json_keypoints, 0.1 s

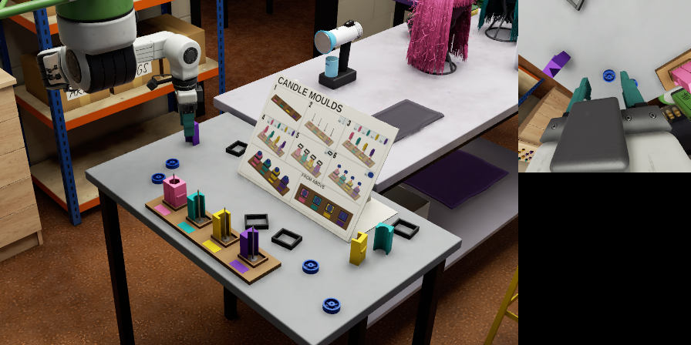R 727 286 978, -1 -1 -100, -48 -88 1, 56. Base. Camera -291 -1131 1944, 57 62 -54, 74 -67 0
{"arm": {"points": [727.5, 287.2, 1098.4, 745.2, 319.6, 978.0, 708.6, 252.7, 978.8]}, "base": [0.0, 0.0, 0.000]}

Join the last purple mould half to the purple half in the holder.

{"arm": {"points": [771.9, 332.0, 1091.0, 780.2, 368.9, 970.9, 764.1, 294.4, 971.1]}, "base": [0.2, 0.0, 0.000]}
